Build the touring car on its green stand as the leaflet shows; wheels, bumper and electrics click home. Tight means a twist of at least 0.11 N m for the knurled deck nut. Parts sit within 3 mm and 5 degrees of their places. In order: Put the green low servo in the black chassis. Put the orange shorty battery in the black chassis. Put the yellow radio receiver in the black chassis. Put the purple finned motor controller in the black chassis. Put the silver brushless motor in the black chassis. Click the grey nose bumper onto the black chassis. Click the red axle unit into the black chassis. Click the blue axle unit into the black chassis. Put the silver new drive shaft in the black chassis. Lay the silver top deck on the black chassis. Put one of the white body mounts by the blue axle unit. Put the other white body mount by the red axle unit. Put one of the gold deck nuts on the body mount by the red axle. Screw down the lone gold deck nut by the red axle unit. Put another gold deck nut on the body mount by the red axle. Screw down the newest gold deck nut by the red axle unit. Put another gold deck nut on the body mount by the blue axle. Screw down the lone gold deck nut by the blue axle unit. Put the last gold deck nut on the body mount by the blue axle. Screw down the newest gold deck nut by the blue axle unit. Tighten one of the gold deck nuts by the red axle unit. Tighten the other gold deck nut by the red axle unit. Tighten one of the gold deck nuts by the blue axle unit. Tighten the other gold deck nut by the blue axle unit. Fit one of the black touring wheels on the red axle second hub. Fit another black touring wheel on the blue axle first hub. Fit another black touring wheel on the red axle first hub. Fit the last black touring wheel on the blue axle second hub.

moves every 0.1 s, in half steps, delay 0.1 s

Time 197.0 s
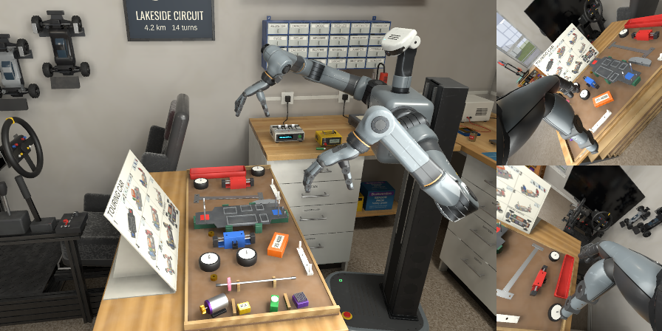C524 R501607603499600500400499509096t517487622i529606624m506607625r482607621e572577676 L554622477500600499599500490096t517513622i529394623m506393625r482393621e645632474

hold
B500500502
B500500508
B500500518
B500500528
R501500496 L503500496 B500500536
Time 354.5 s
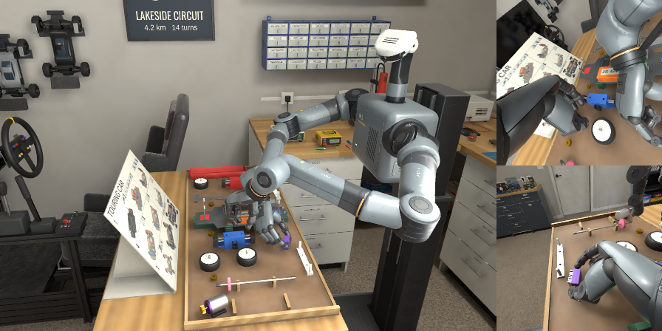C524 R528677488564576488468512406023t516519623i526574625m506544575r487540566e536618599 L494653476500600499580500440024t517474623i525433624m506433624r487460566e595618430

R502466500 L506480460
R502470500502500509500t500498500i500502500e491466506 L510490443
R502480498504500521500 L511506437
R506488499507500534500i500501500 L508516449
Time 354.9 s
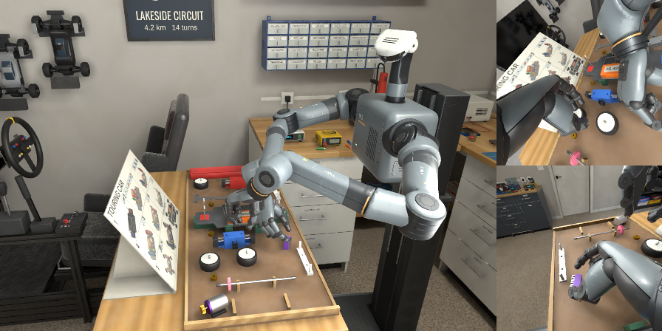C524 R528671489561578488468511406023t516519623i526574625m506544575r487540566e535613601 L495650469500600499580500440024t517474623i525433624m506433624r487460566e598616428

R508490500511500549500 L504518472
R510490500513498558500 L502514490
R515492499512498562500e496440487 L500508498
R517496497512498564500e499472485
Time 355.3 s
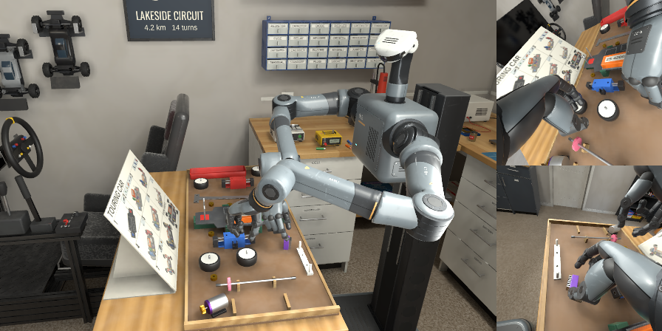C524 R529669488532595495465507406025t516518623i526575625m506544575r487540567e532599601 L496653462500600499580500440024t517474623i525433624m506433624r487460566e601616427

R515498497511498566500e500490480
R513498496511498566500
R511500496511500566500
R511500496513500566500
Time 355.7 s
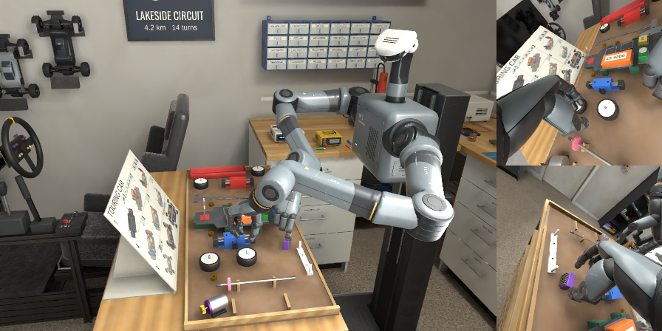C524 R530668488485599503465498406025t516517623i526575625m506544575r487540567e533595597 L496653462500600499580499440024t517474623i525433624m506433624r487460566e601616428

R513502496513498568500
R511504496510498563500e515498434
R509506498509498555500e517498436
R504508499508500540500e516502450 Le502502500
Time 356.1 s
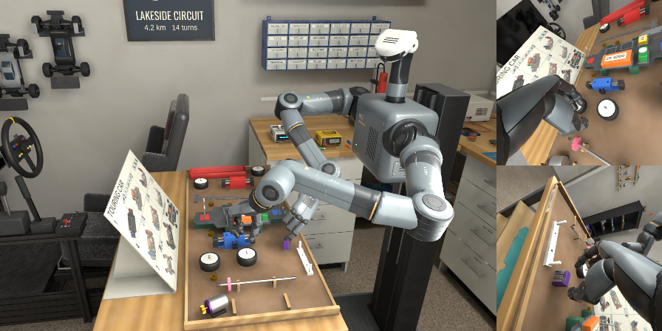C524 R532668488441580510469488406025t516517623i526575625m506544575r487540567e535595584 L496653462500600499580499440024t517474623i525433624m506433624r487460566e601616428

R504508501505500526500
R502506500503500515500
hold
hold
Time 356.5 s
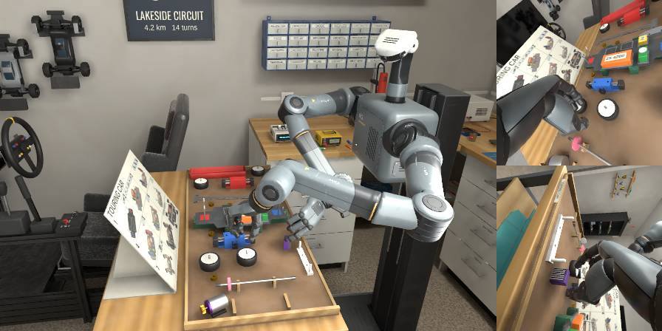C524 R532669488425565512472486405025t516517623i526575625m506544575r487540567e538596576 L496653462500600499580499440024t517474623i525433624m506433624r487460566e601616428

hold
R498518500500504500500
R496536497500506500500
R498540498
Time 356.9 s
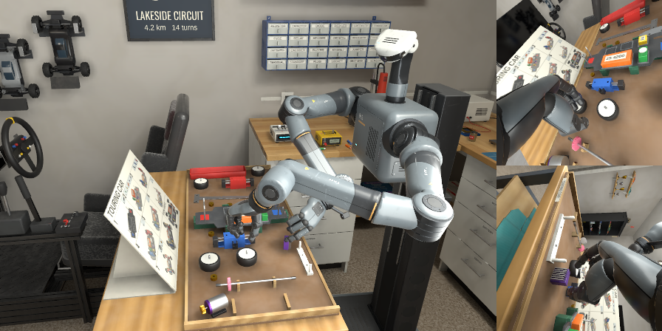C524 R532671488425565513471486405025t516517623i526575625m506544575r487540567e538597575 L496653462500600499580499440024t517474623i525433624m506433624r487460566e601616428

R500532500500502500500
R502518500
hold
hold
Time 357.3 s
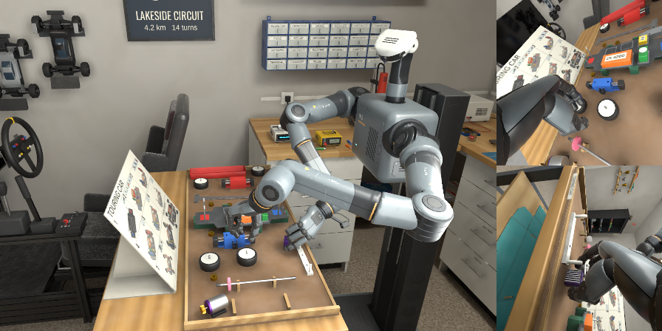C524 R532677487425565515469486406025t516517623i526575625m506544575r487540567e540602574 L496653462500600499580499440024t517474623i525433624m506433624r487460566e601616428

Rt501503500i500497500
Rt500509500i499492500
Rt501502500i500498500
Rt500508499i499493499m500500498r500500499
Rt501514497i499486496m500500497r500500497
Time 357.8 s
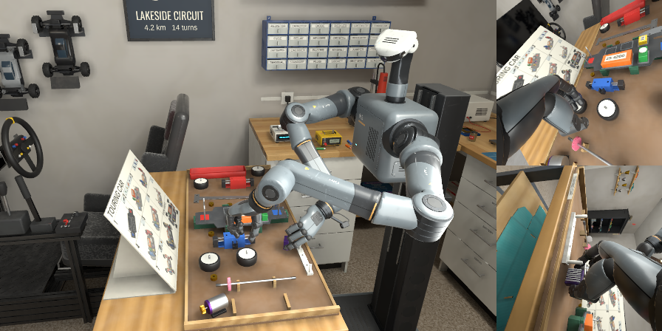C524 R532677487425565515469486406018t517522623i526570625m506544575r487540566e540602574 L496653462500600499580499440024t517474623i525433624m506433624r487460566e601616428

Rt501519496i498482495
Rm500500497r500500497
Rt503517496i499483495m500500497r500500497
Rm500500497
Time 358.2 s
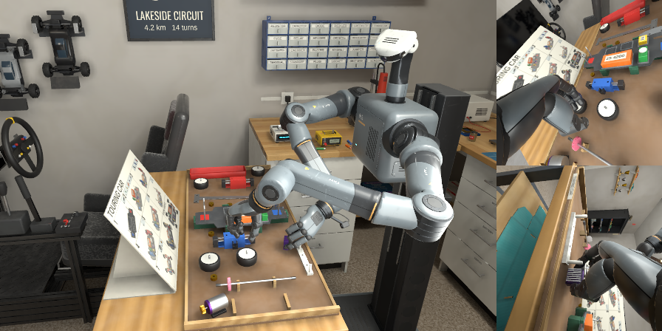C524 R532677487425565515469486406013t515526623i525567624m506544572r487540564e540602574 L496653462500600499580499440024t517474623i525433624m506433624r487460566e601616428

Rm500500497r500500497
Rm500500497r500500497
hold
R500488500m500500497r500501497
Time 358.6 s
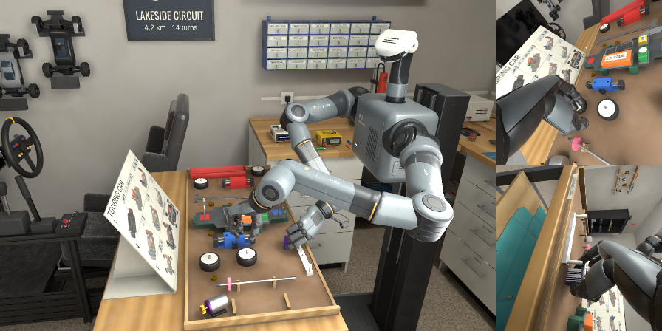C524 R532677487425565515469486406013t515526623i525567625m506544568r487540559e540602574 L496653462500600499580499440024t517474623i525433624m506433624r487460566e601616428

R500476500500500498500
R498472500500502492500
R495478497496502481500t505517496m500501498r500501499
R489486496493504466500
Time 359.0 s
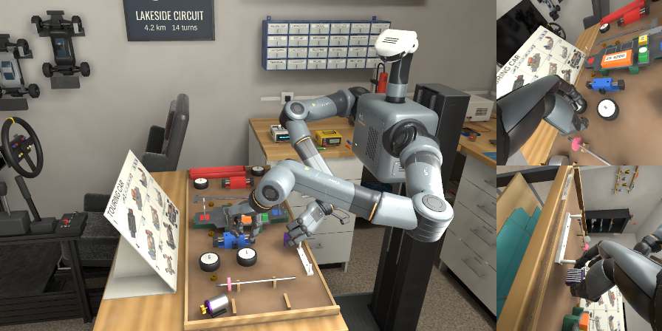C524 R532674487427567515468486406013t515526623i525567625m506544565r487541557e539600575 L496653462500600499580500440024t517474623i525433624m506433624r487460566e601616428

R485492495488504451500e481496551
R481496492484506440500e482500558
R479500492482506435500e485510554
R479504492481508433500e489516555
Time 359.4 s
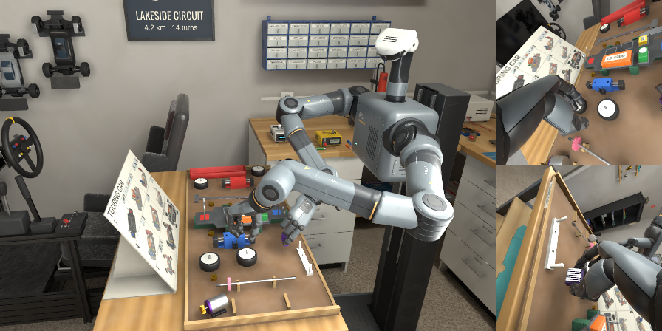C524 R529672486454588511461491408014t517525623i525567625m506545564r487542557e535599585 L496653462500600499580500440024t517474623i525433624m506433624r487460566e601616428

R477506491479508432500e492518547
R477508493479506434500e495514536
R479512494479506434500
R477512493477508434500
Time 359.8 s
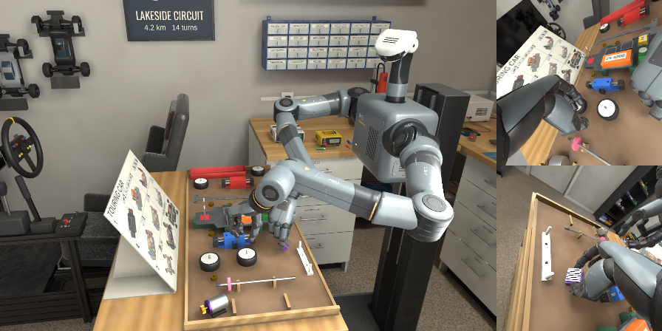C524 R526674484502600499455500411014t517525623i525567625m506545564r487542557e533603594 L496653462500600499580499440024t517474623i525433624m506433624r487460566e601616428

R477516493476508436500
R481520494477508442500
R487522493479506451500
R493520496486502467500
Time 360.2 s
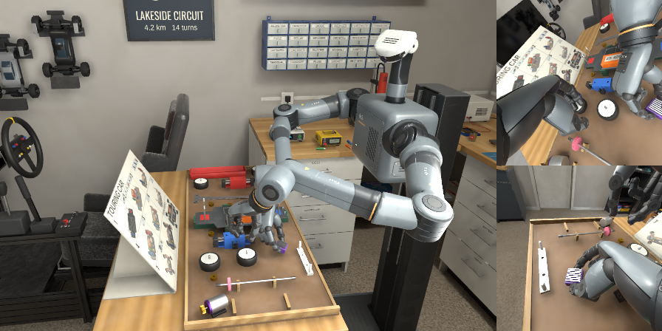C524 R523677481546587482452508413014t517525623i525567625m506545564r487542557e534611596 L496653462500600499580499440024t517474623i525433624m506433624r487460566e600616428

R496518499493500482500
R500512500497502493500
hold
R502504500500500500500
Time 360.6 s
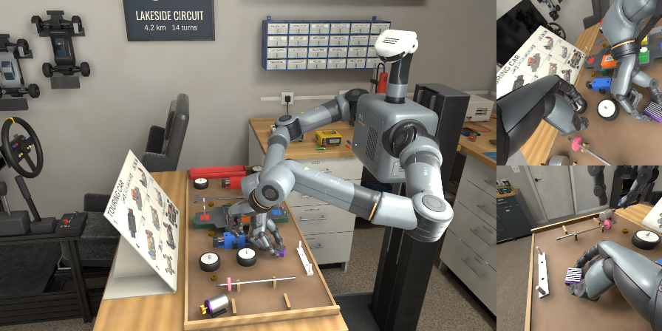C524 R522681481559577476452510413014t517525623i525567625m506545564r487542557e537620595 L496653462500600499580499440024t517474623i525433624m506433624r487460566e600616428

hold
hold
R500500500500500500500
hold
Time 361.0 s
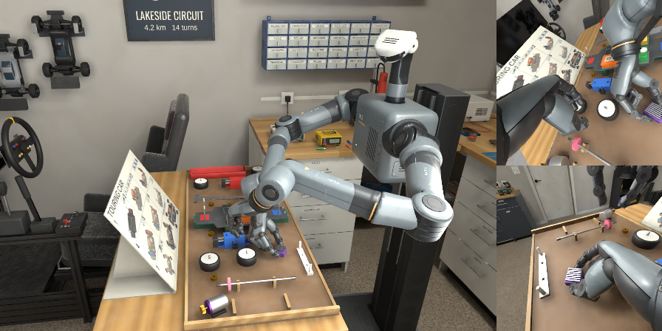C524 R522681481560576475452510413014t517525623i525567625m506545564r487542557e537620595 L496653462500600499580499440024t517474623i525433624m506433624r487460566e600616428

hold
hold
Rt502515496i499486496r500501500
Rt501506499i500494499
Rt500499500i500501500r500499500
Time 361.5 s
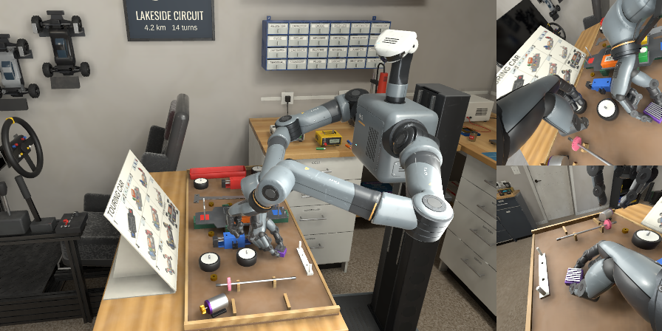C524 R522681481560576475452510413014t517525623i525568625m506545564r486543557e537620595 L496653462500600499580499440024t517474623i525433624m506433624r487460566e600616428

Ri500501500r500499500
Rt500498500i500501500
Rt500498500i500501500
Rt500496500i500504500
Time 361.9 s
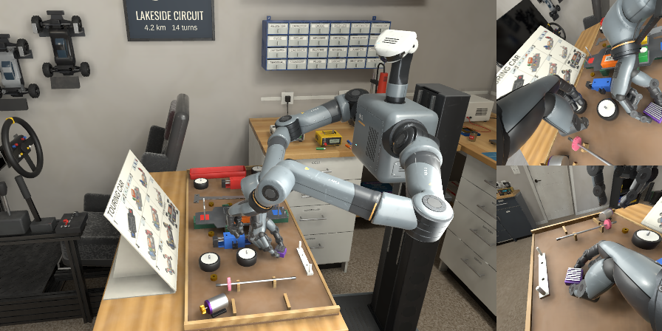C524 R522681481560576475452510413017t517523624i526570625m506545564r487542557e537620595 L496653462500600499580499440024t517474623i525433624m506433624r487460566e600616428

Rt500496500
Ri500502500m500499503r500499502
Rm500500506r500499505
Rm500500506r500498506
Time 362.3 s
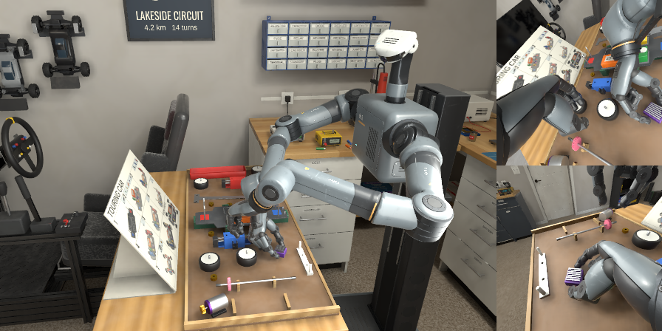C524 R522681481560576475452510413022t517520624i526573625m506544565r487541558e537620595 L496653462500600499580499440024t517474623i525433624m506433624r487460566e600616428

Rm500500506r500499506
Ri500501500m500500505r500500505
Rm500499504r500500504
Rm500500503
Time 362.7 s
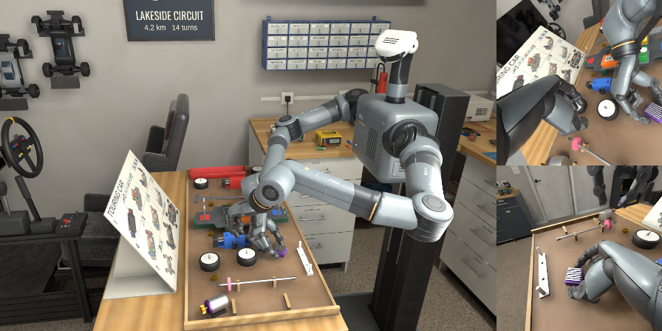C524 R522681481560576475452510413023t517519623i526573625m506544573r487540565e537620595 L496653462500600499580499440024t517474623i525433624m506433624r487460566e600616428

hold
R500492500m500500501
R502480502 Lt500502500i500498500m500497500
R501464504502500500500 L504492503500502500500t500508500i501492500m500492500
R501454506 L505486505500506500500t500511500i501490500m500489500
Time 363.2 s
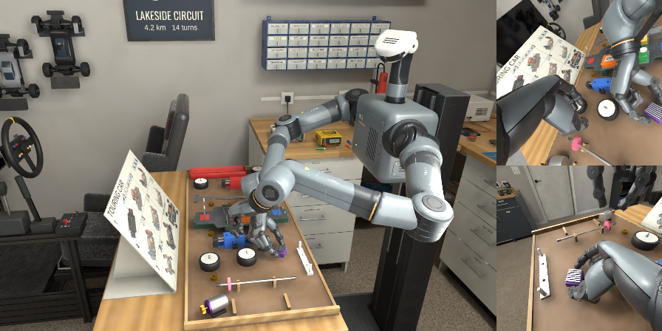C524 R522679481560576475452509413023t517519623i526574625m506544575r487540566e537619596 L496653462500600499580499440025t517474623i525433624m506433624r487460566e600616428

R495452525503500505500 L513488509500518502500
R488458551504498511500 L522496515500530502500
R480460578505498517500e489452575 L534506523500544500500i500498500
R476462599506498520500e494446589 L541516531500556498500
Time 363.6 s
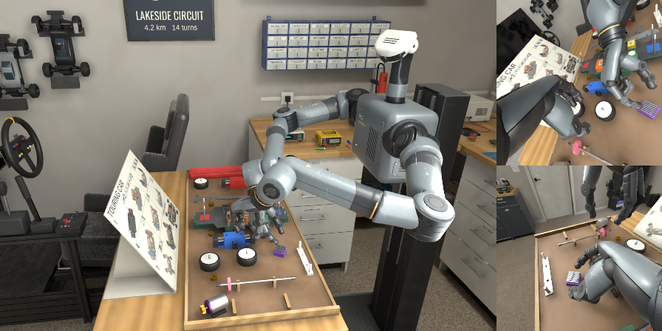C524 R520669486556580477452509413023t517519624i526574625m506544575r487540566e534612603 L499652463499600499572500430045t516484623i526423624m506422624r487460566e601616427

R474462609510498520500 L544524533500562498500
R475466613510498520500 L546528534500564500500
R473468613510498522500 L547532532500564500500
R473470613510498522500 L546534534500564498500
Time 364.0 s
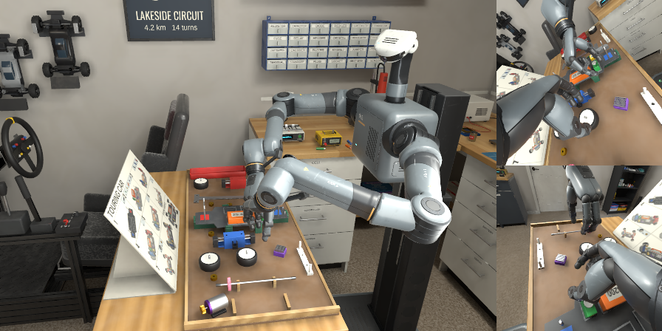C524 R514662509543589482451507413023t517519624i526574625m506544575r487540566e535601623 L508656470499600499535500406046t516485623i526422624m506422624r487460566e600619428

R473470613510498522500e536458585 L546536534498564498500
R473474615510498522500e543458582 L546540534498564500500
R473474615512496523500e548466577 L543542531500558500500
R473476615512496523500e553470572 L536542526500548498500
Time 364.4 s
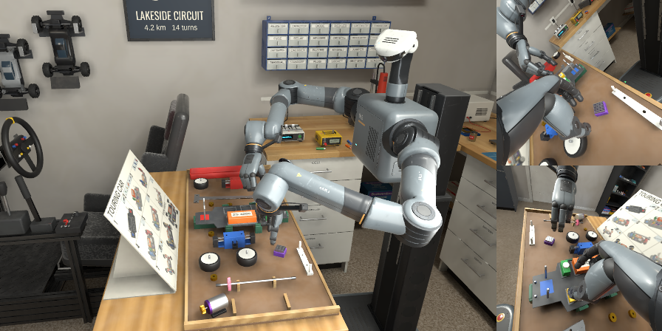C524 R508656533526596489450503413023t517519624i526574625m506544575r487540566e543593642 L518664477499600499488499401046t516485623i526422624m506422624r487460566e596623431

R473480613510498522500e558468567 L523538517500532498500
R474482611510498522500 L511530506500516500500
R476488599510498520500 L505518503500506500500
R481496584509498518500
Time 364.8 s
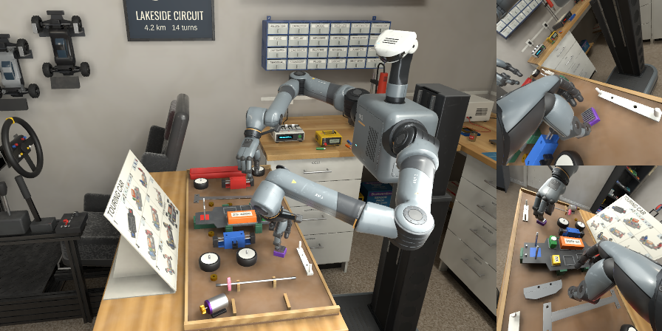C524 R501651558509599496451501413023t517519624i526574625m506544575r487540566e555587657 L523672481499600500463500407046t516485623i526422624m506422624r487460566e595627433

R487506556506500511500
R492514531503500505500
R496512511
hold
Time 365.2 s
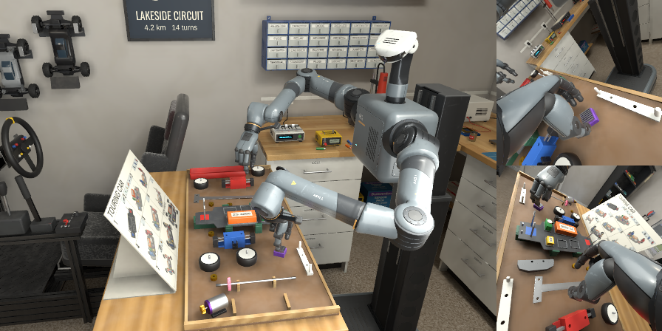C524 R498652571500600500452500412023t517519624i526574625m506544575r487540566e562585663 L524673481500600500462500407046t516485623i526422624m506422624r487460566e595627433

hold
hold
L500516498498494500500
L496534497498488500500
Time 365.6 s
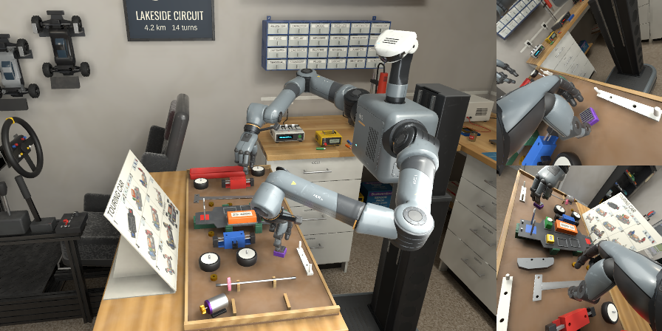C524 R498653572500600500452500412023t517519624i526574625m506544575r487540566e562586663 L524674481500600499464499407046t516485623i526422624m506422624r487460566e595627433

L498538498500490500500
R500500500 L500528498
L500516500
hold
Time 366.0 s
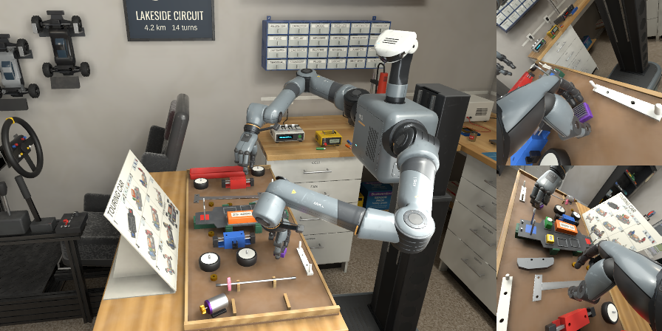C524 R498653572500600500452500412023t517519624i526574625m506544575r487540566e562586663 L523680480500600499468499405046t516485623i526422624m506422624r487460566e596629434

hold
Lt500497500i500502500m500502500
Lt500491500i499508500m500508500
R500500500 Lt500488500i499512500m500511500
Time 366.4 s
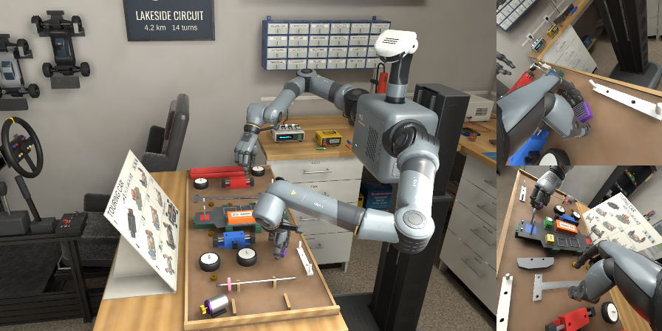C524 R498653572500600500452500412023t517519624i526574625m506544575r487540566e562586663 L523680481500600499468499405044t516483623i526423624m506422624r487460566e596629434

Lt500499500i500501500m500500501
Lt501493499i500502499m500502499r500500499
Lt501487497i500504499m500505498r500500497
Lt502481496i499509498m500510497
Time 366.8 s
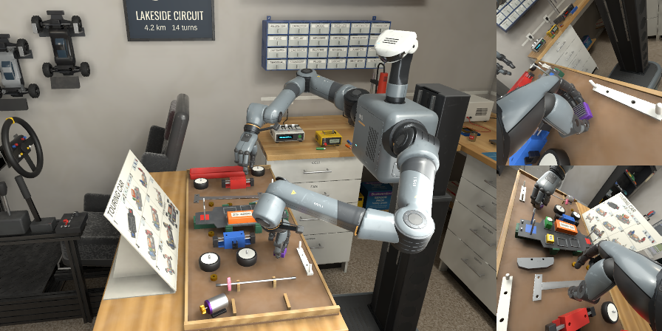C524 R497653572500600500452500412023t517519624i526574625m506544575r487540566e562586663 L523680481500600499468499405031t517476623i526429624m506428624r487460566e596629434

Lr500500497
Li499509498r500500497
Lm500508498
Lr500500497
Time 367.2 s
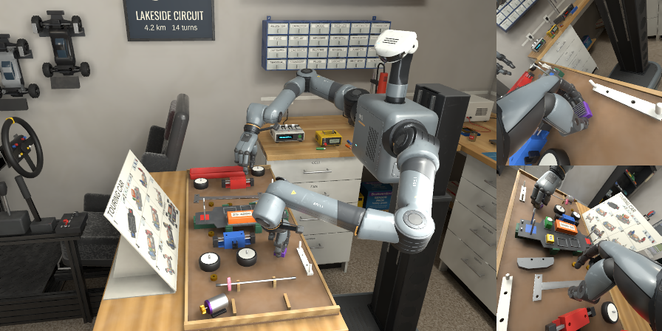C524 R497653572500600500452500412023t517519624i526574625m506544575r487540566e562586663 L523680481500600499468499405027t517473623i526430624m506429624r487460562e596629434

L500498500r500500497
L500488500
L497474504r500499497
L489460522500494500500
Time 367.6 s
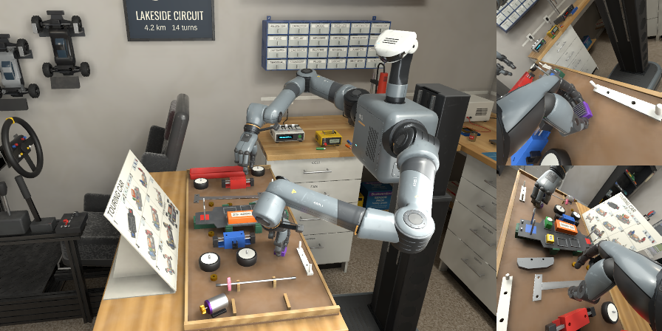C524 R497653572500600500452500412023t517519624i526574625m506544575r487540566e562586663 L523679481500600499468499405027t517473623i526430624m506430624r487460559e596629433

L477450544500488500500
L465446571500482500500r500499499
L456446589500478500500
L449452600500476500500
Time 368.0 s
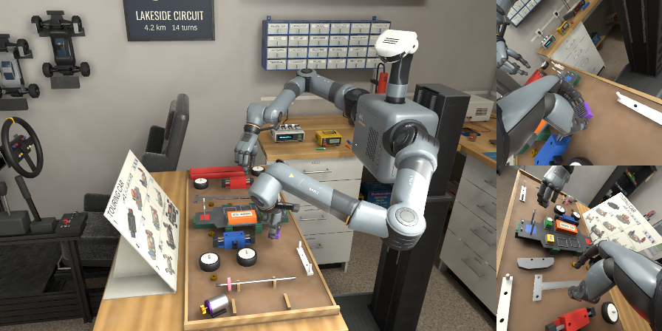C524 R498653572500600500452500412023t517519624i526574625m506544575r487540566e562586663 L517668492500600499478499402027t517474623i526430624m506430624r487458557e591628435

L446456603500474500500
L446462605500474500500t501487496i499508498m500507498r500499500
L448470606500472502500e437496549
L448488604502474502500t501486496e445498550
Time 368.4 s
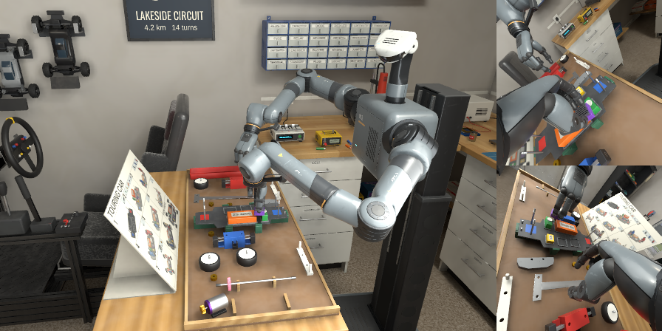C524 R497653572500600500452500412023t517519624i526574625m506544575r487540566e562586663 L506659514500600498497498400021t517470622i525433624m506432624r486457557e577629444

L452506594502476502500m500507498
L464532568502482502500
L479550543502488502500
L490548518
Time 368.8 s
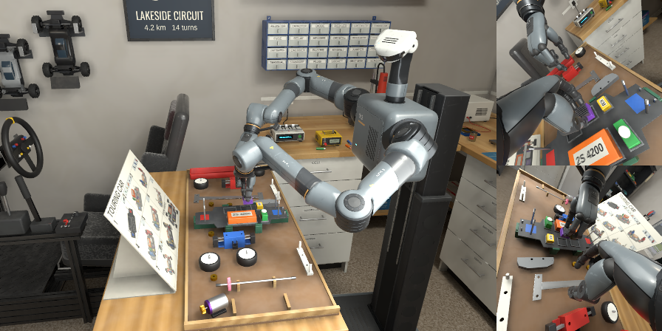C524 R497653572500600500452500412023t517519624i526574625m506544575r487540566e562585663 L497664533500600499513499401021t517470623i525433624m506432624r486457557e566631456

L497534504500498502500
L500520498
hold
hold
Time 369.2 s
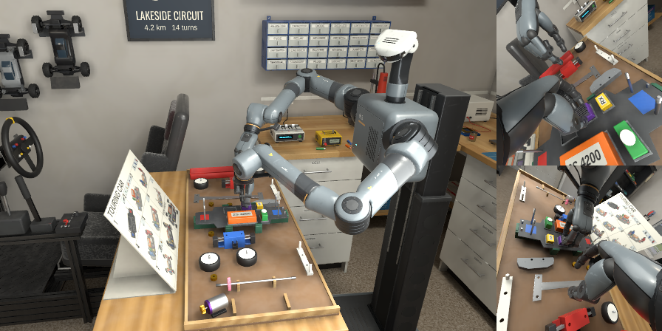C524 R498653572500600500452500412023t517519624i526574625m506544575r487540566e562585663 L496668534499600499514499401021t517470623i525433624m506433624r486457557e567632457

hold
hold
L498508498
L496512499500500498500
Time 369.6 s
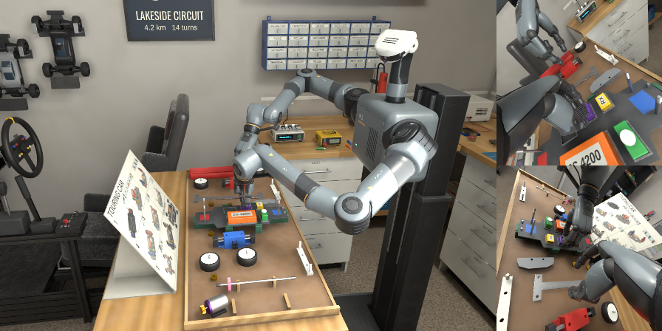C524 R498653572500600500452500412023t517519624i526574625m506544575r487540566e562585663 L496668533499600499514499401021t516470623i525433624m506433624r486457557e567633457

L498516500
L498516498
L496520497500502498500
L496524497
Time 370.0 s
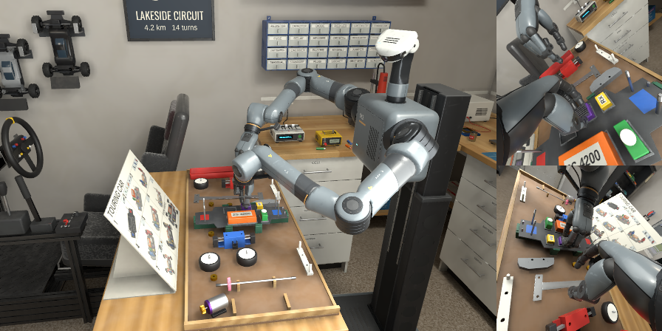C524 R498653572500600500452500412023t517519624i526574625m506544575r487540566e562585663 L496669534499600500514500401021t517471623i525433623m506433623r486457557e567633457

R496502499500500500500
L496522497
hold
hold
L498512498
